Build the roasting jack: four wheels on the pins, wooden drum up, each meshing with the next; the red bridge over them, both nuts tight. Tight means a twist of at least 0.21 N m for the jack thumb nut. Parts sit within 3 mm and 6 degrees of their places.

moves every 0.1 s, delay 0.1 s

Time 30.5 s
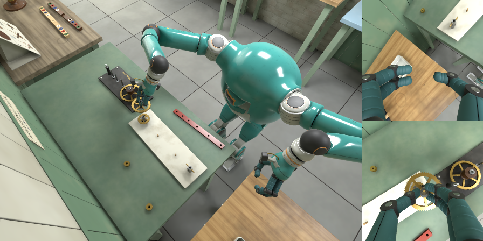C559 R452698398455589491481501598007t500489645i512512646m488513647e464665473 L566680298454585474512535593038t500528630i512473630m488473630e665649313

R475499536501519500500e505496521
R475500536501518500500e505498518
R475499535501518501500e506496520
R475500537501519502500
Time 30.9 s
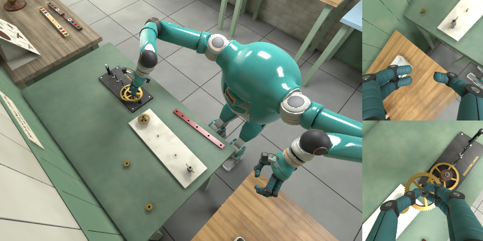C559 R440698415455589506513500599007t500489645i512512646m488513647e467663485 L566680298454585474512535593038t500528630i512473630m488473630e665649313

R473498539501519502500
R472499540502518502500
R471500541502517503500
R472502540501515504500
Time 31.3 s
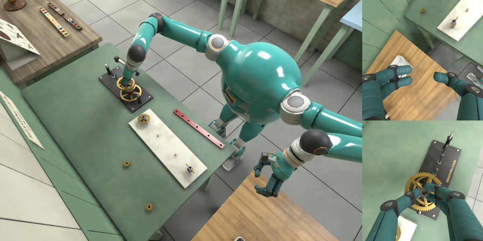C559 R427698433456587520539499592007t500489645i512512646m488513647e469662492 L566680298454585474512535593038t500528630i512473630m488473630e665649313

R476505536501511503500
R481508529501508502500
R487512519500505502500
R493514509500502501500
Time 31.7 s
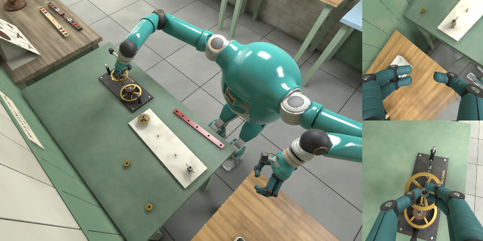C559 R419701445456586526551500586007t500489645i512512646m488513647e472662498 L566680298454585474512535593038t500528630i512473630m488473630e665649313

R498509503
R500503501
hold
hold
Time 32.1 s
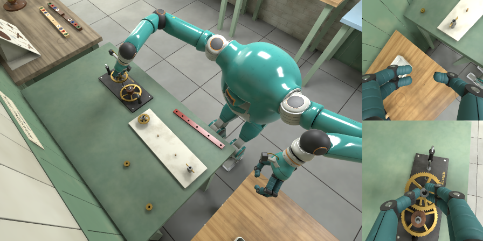C559 R417704446456586526551500586007t500489645i512512646m488513647e472662499 L566680298454585474512535593038t500528630i512473630m488473630e665649313

hold
R499500499499500497500
R499501499498500494500
R499501499498500492500
R499501500498500492500
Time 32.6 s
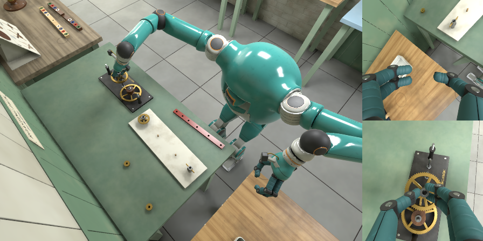C559 R417705446463589525551498586007t500489645i512512646m488513647e472663498 L566680298454585474512535593038t500528630i512473630m488473630e665649313

R499502500498500494500
R499503500499500495500
R500503500
R500503500
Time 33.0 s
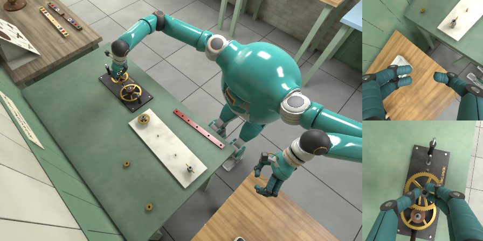C559 R417706446470592523551495586007t500489645i512512646m488513647e471663497 L566680298454585474512535593038t500528630i512473630m488473630e665649313

R500503500
R500503500
R501504500
R500504500
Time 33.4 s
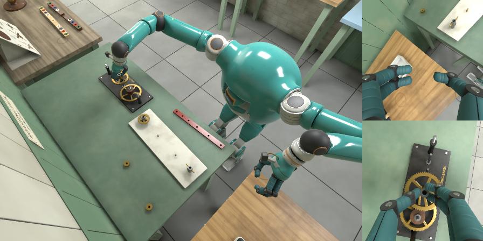C559 R417708446470592523551495586007t500489645i512512646m488513647e471664497 L566680298454585474512535593038t500528630i512473630m488473630e665649313

hold
hold
hold
R501508500
R501516500
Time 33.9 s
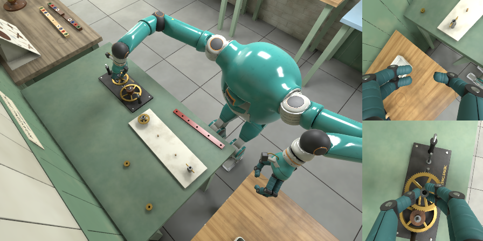C559 R417709446469592523551495586007t500489645i512512646m488513647e471664497 L566680298454585474512535593038t500528630i512473630m488473630e665649313

R500520500
R500520500
R500517500
R500512500
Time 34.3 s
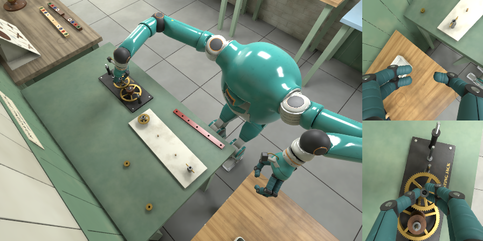C559 R417717446470592523551495586007t500489645i512512646m488513647e471666498 L566680298454585474512535593038t500528630i512473630m488473630e665649313

R500506500t500509496i500492497m500489495
hold
R501500500
hold
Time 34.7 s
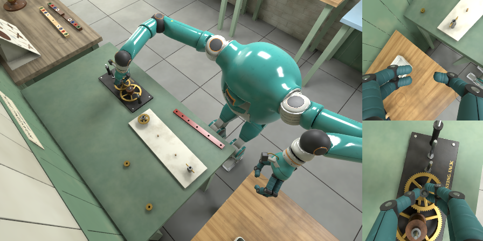C559 R417720446469592523551495586007t500488645i512512646m488513646e471667498 L566680298454585474512535593038t500528630i512473630m488473630e665649313

Rt500508497i500494498m500493497
R500500500500501500500t500503499i500498499m500498499
Rt500499500i500501500m500501500
Rt500498500i500502500m500502500
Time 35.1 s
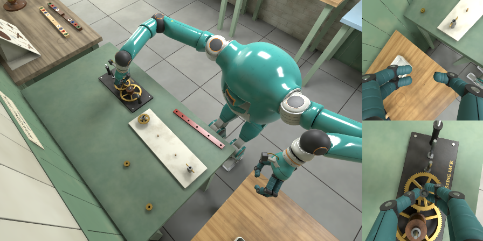C559 R417720446470592523552495586008t500488646i512512646m488513646e471667498 L566680298454585474512535593038t500528630i512473630m488473630e665649313

R500500500500499500500t500497500i500503500m500503500
Rt500496500i500504500m500504500
R500498500t500488500i500513500m500512500
R500487500t500480500i500520500m500519500
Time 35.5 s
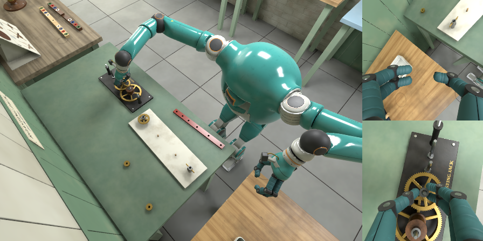C559 R417720446469592523551495586017t500483646i512517646m488517646e471667498 L566680298454585474512535593038t500528630i512473630m488473630e665649313

R501475499t500475500i500525500m500525500e502490500
R504465494497498500500i500518500m500518500
R508462488495495501500i500510500m500510500
R513471480491493503500
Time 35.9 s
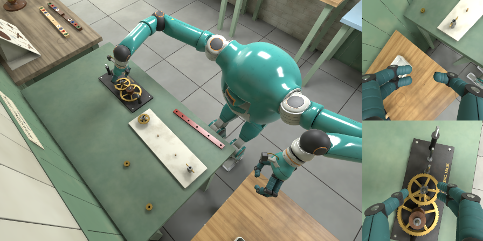C559 R418711445469593521550497587063t500460646i512539647m488540647e471664498 L566680298454585474512535593038t500528630i512473630m488473630e665649313

R518484474488491505500
R520493471488489506500
R522498468488489507500
R524500464490489507500
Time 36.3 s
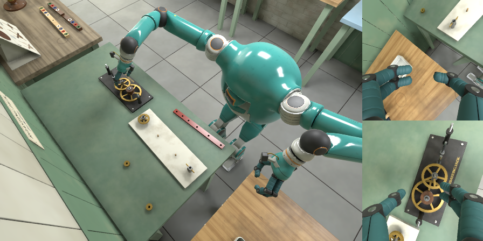C559 R425702434461592502538513592069t500456646i512543647m488543647e474661502 L566680298454585474512535593038t500528630i512473630m488473630e665649313

R526500460493489506500
R528500456498490501500
R527500455502492496500e480508461
R524501459506494490500e480506454
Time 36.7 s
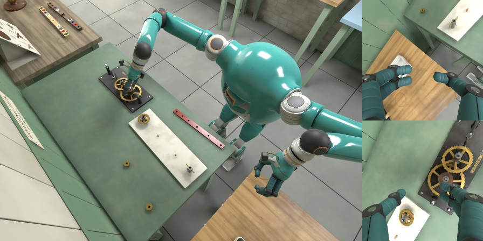C559 R436702417456589487522525594069t500456646i512543647m488543647e472662498 L566680298454585474512535593038t500528630i512473630m488473630e665649313

R521501464507495486500
R518503469507495484500
R515506473507496484500
R513512476506496484500
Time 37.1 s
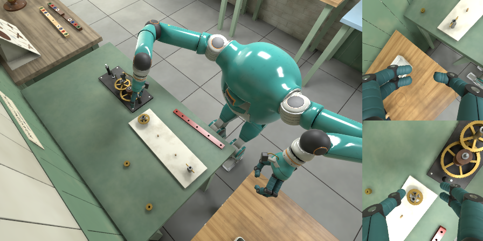C559 R446703401474596493517512598069t500456646i512543647m488543647e465665478 L566680298454585474512535593038t500528630i512473630m488473630e665649313

R511518479504496484500
R508522486503497487500
R505521491502498491500
R503513496500499495500
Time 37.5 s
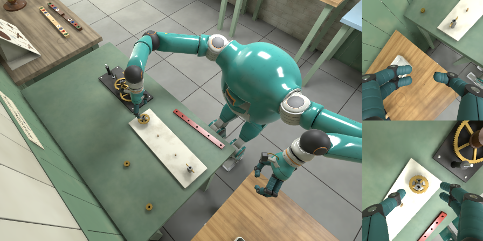C559 R452710393496600500513501599069t500456646i512543647m488543647e463670465 L566680298454585474512535593038t500528630i512473630m488473630e665649313

hold
R500500500
hold
hold
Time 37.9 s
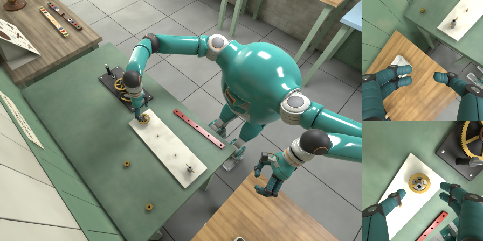C559 R453713392500600500512500599069t500456646i512543647m488543647e463671464 L566680298454585474512535593038t500528630i512473630m488473630e665649313

hold
R499508497
R498517494
R499522494
R500522496500500501500
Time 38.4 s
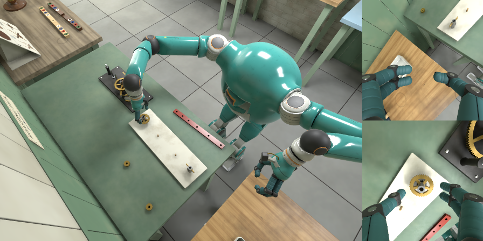C559 R452718390500600500512500599069t500456646i512543647m488543647e463673463 L566680298454585474512535593038t500528630i512473630m488473630e665649313

R500519499
R500514500
R500508500
hold
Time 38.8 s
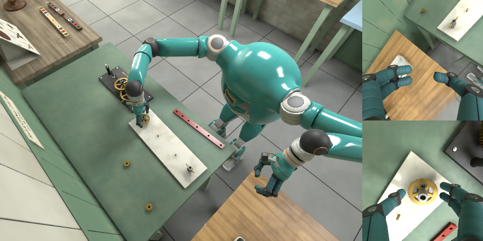C559 R452725389500600500512500599069t500456646i512543647m488543647e462677463 L566680298454585474512535593038t500528630i512473630m488473630e665649313

hold
R500499500500500499500t500504500i500496500m500496500
Rt500505500i500495500m500495500
Ri500495500m500495500
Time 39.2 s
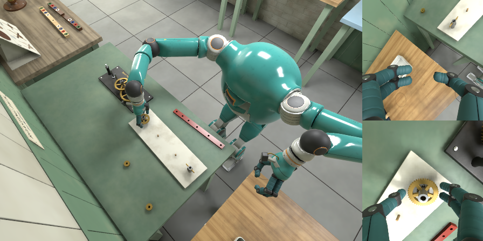C559 R452725389500600500512500599066t500458646i512541647m488541647e462677463 L566680298454585474512535593038t500528630i512473630m488473630e665649313

Rt500505500i500495500m500495500
Rt500505500i500495500m500495500
Rt500505500i500495500m500495500
Rt500505500i500495500m500499500
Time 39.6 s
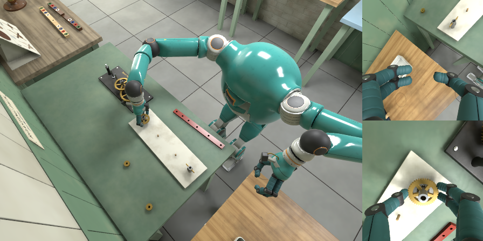C559 R452725389500600500512500599054t500464646i512535647m488536647e462677463 L566680298454585474512535593038t500528630i512473630m488473630e665649313

Rt500501500i500499500
Rt500506499i500496499m500495499
R500498500t500511497i500492498m500491498
R500490500t500515496i500489498m500488498
R500479500t500514497
R500467500500501500500t500514497i500489498m500488498
R499459502500502500500
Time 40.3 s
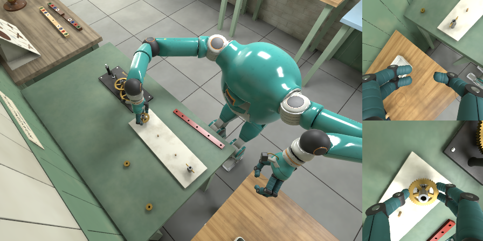C559 R452721389500600500512500599051t500466645i512534647m488535646e462675462 L566680298454585474512535593038t500528630i512473630m488473630e665649313

R493457511500505500500e502474504
R486461522500507500500e503471514
R479474534500510500500e504480525
R474488541501511500500
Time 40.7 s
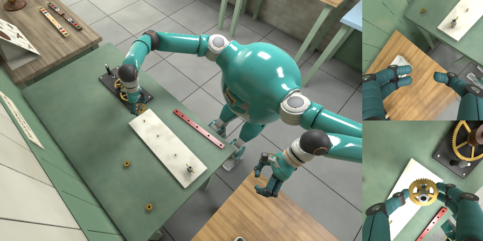C559 R449704394500600500519500598051t500466645i512534647m488535646e463665465 L566680298454585474512535593038t500528630i512473630m488473630e665649313

R471496543501512500500
R472499543500513500500
R472499544500514500500
R472499544500514500500
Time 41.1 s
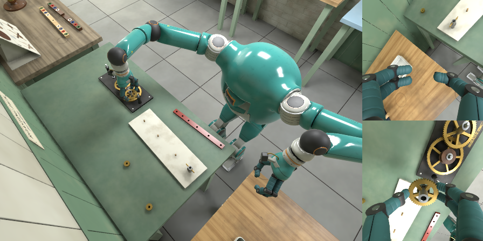C559 R437701412500600500536500593051t500466645i512534647m488535646e465663478 L566680298454585474512535593038t500528630i512473630m488473630e665649313

R472500544500514500500
R472500543501513500500
R472500544501513501500
R472500543500512501500
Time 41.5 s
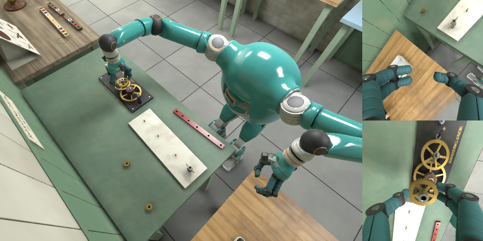C559 R423701433501600500557500582051t500466645i512534647m488535646e468662490 L566680298454585474512535593038t500528630i512473630m488473630e665649313

R473500542500511500500
R475502540501509500500
R478506534501507501500
R483509527500505501500
